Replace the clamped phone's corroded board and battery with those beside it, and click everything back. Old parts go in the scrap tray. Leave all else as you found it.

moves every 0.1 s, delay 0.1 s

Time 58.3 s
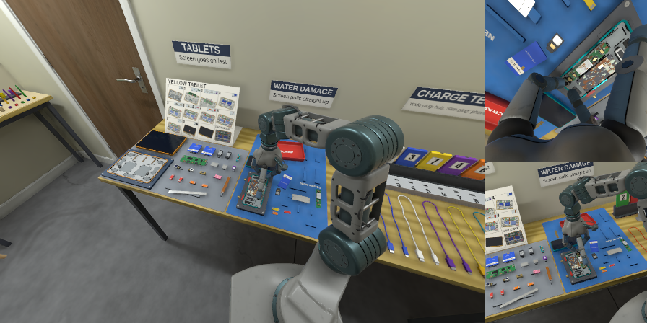C545 R525645375500600499404501529014t500484657i624500639m500516657r376500638e557554315

R500508500
R500505499
R500503500
hold
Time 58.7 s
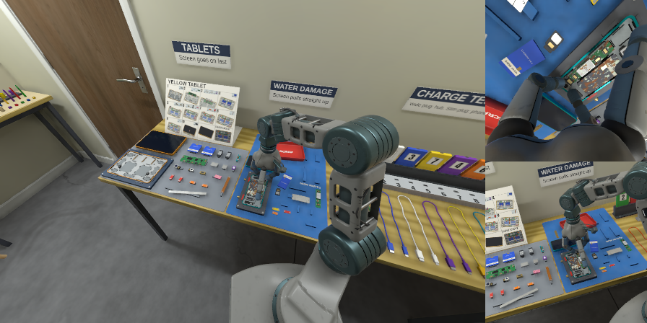C545 R525648375500600500404500529014t500484657i624500639m500516657r376500638e556554317

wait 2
Rt500504500m500496500
hold
Rt500505500m500495500
Rt500505500m500495500
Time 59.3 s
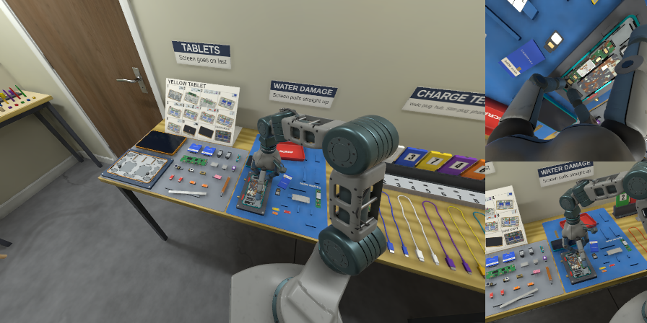C545 R525648375500600500404500529009t500486657i624500639m500514657r376500638e556554317

Rt500505500m500495500
R500500500t500505500m500495500
Rt500501499m500498499
Rt500504497i499500501m500495496r501500501
